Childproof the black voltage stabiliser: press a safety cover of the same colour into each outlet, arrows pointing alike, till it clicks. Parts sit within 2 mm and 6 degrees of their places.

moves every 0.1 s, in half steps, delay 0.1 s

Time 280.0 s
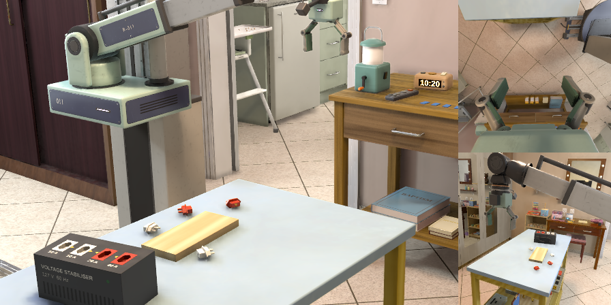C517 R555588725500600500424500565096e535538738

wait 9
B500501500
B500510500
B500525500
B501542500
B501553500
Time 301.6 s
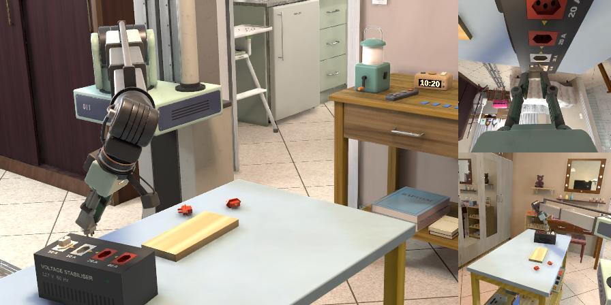C517 R428634578452584526454502411022e451587588

R495514497
R500506500
hold
hold
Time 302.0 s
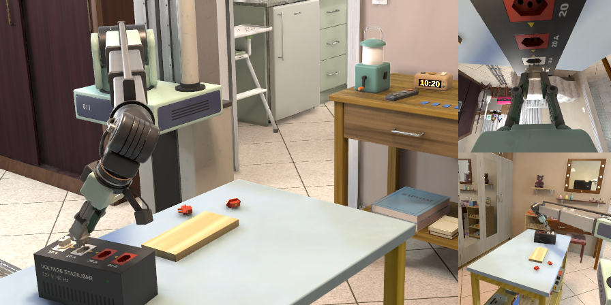C517 R426638577449582528452500412022e451591586

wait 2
R500508500
R500516500502500500500
R500522500
R500522498
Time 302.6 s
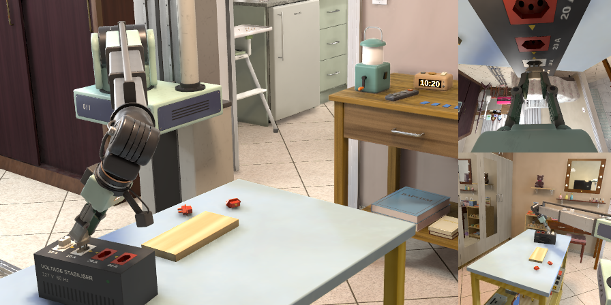C517 R426639577449581528452500412022e451592586

R500520500
R500520500
R500522500
R500524500
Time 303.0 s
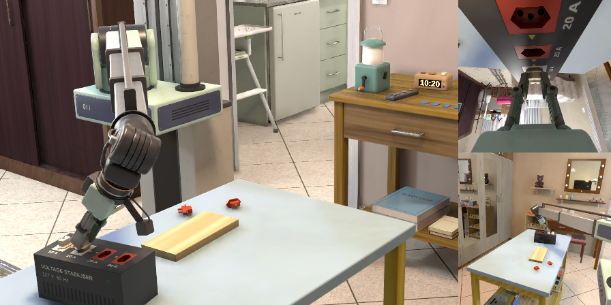C517 R426643577449581528452500412022e451596586

R500528500
R500536500500500500500
R500546500
R500552500
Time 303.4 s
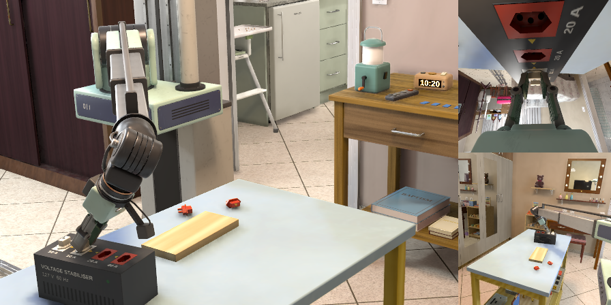C517 R426644577448581528452499412023e452598585

R500552500
R500548500
R500532500
R500516500
R500506500
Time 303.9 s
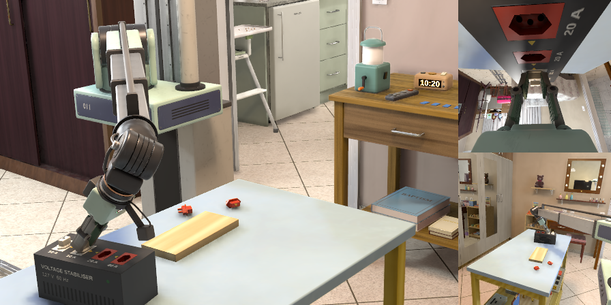C517 R426644577447580528452499412023e452599585

R500498500
R500496500
hold
hold
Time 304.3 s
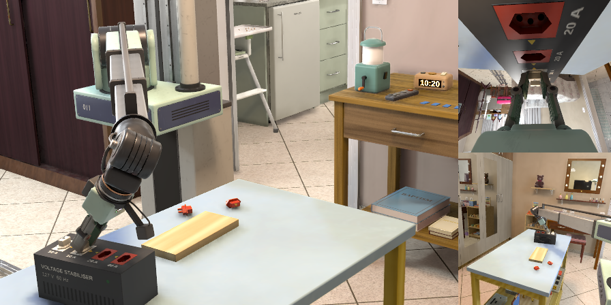C517 R426644577449581528452500412022e451597586

R500498500500500500518
R502500500
hold
R502496500
R500486500
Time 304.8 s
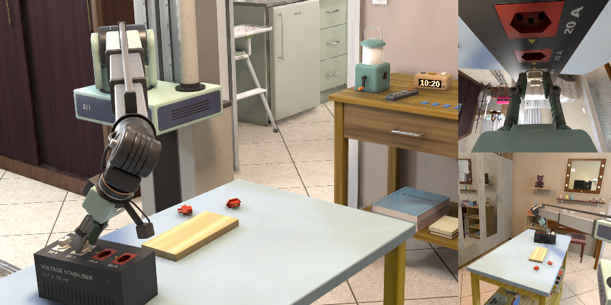C517 R426644577449581528452500412038e452597586

R503468507
R511446523500496502500
R523434544501490504500
R542434579501484506500
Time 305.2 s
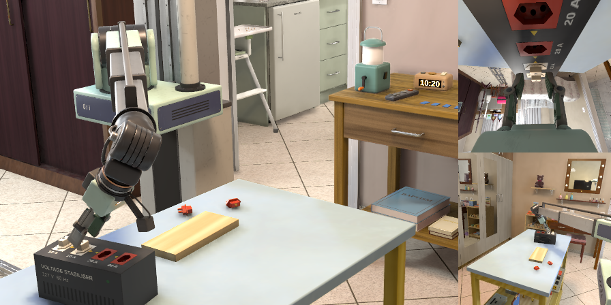C517 R427640578449581528452500412041e452593587

R558450609502478509493
R570472632502474511500
R573490643501472513500
R575508645501470513500
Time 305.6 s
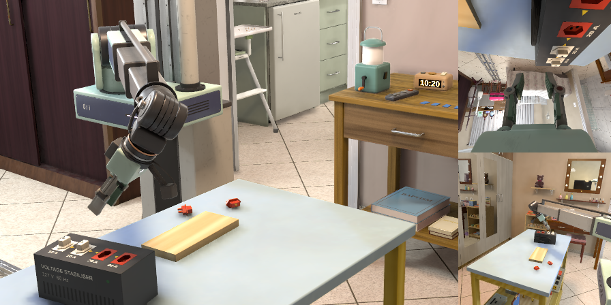C517 R436630594442579522463499407040e463586606

R575518645501470513500
R573528645501470513500
R573534643501472513500
R571542644504472511500
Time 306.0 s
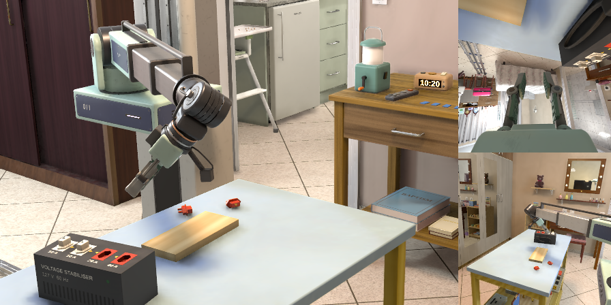C517 R449632619433574511480497402034e478590636

R571544642502472511500
R568550642502472511500
R566554639502472511500
R564560639502472511500
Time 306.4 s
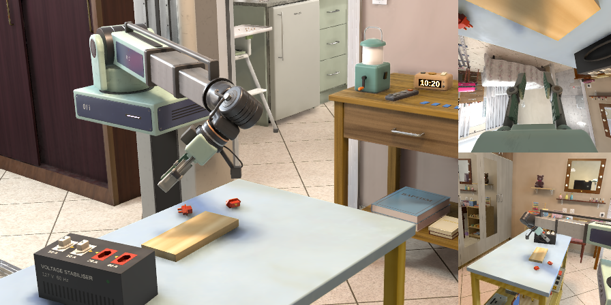C517 R461640643427569500497497400034e491599665

R561566636502474511500
R553568624502476511500
R541566603502480509500
R525558573503484505500
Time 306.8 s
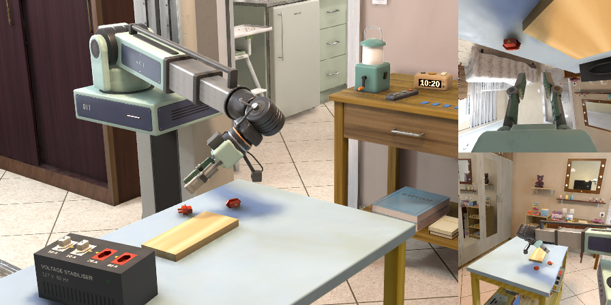C517 R472650666424563488514498401034e501611692

R511546545502490502500
R502530521
hold
hold
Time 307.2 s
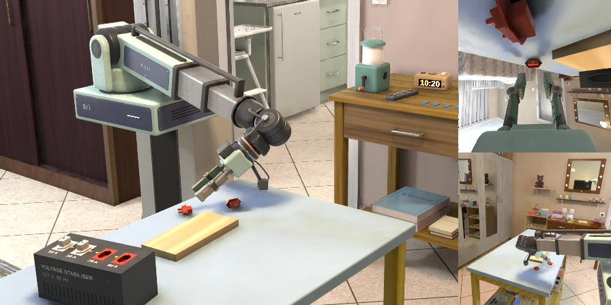C517 R476659676423561483521500402034e504619704

hold
hold
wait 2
R494508499
R488518499
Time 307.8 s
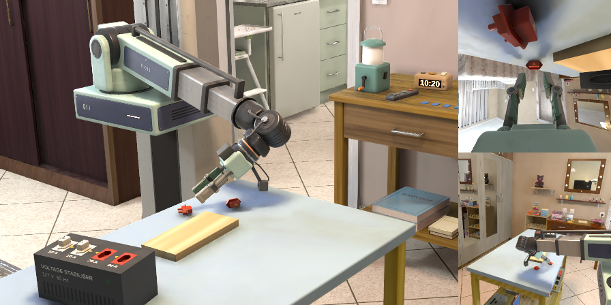C517 R476660676423562483521500402034e503619704

R482528498
R480534496
R482532496
R486526497
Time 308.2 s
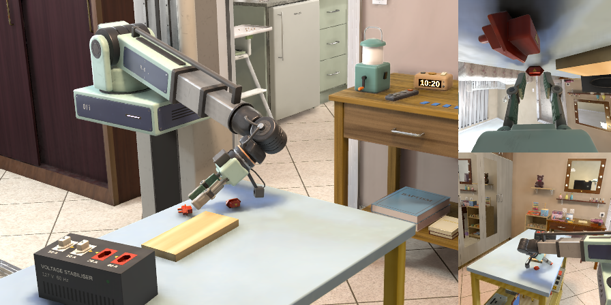C517 R473664676423562483521500402034e501622704

R490518498
R494512499500500500467
hold
hold
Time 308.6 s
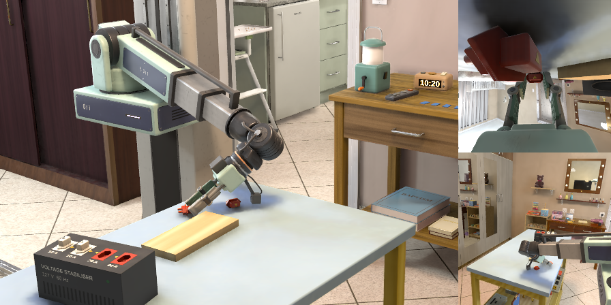C517 R471667675423561483521500402024e500626704

hold
R500498498
R499490494496504499500
R497478487493510496500
R492466472481522494500
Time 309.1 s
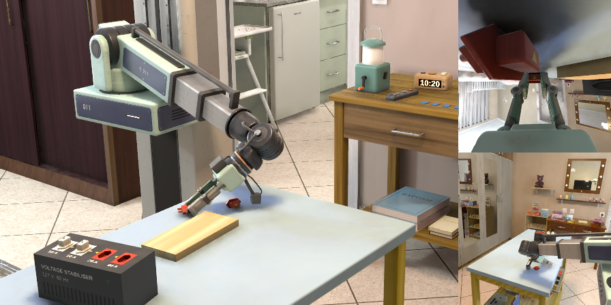C517 R471667675423561483520499402022e500626703

R485458454469534491500
R481452435457548489500
R476450421448558487500
R474452411442566485500
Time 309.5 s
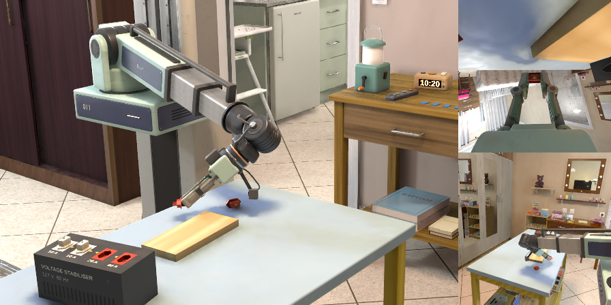C517 R468659667423563488499480402022e498620695

R471454406437570486500
R472456404437572488500
R472458404437574490500
R472460404436574492500
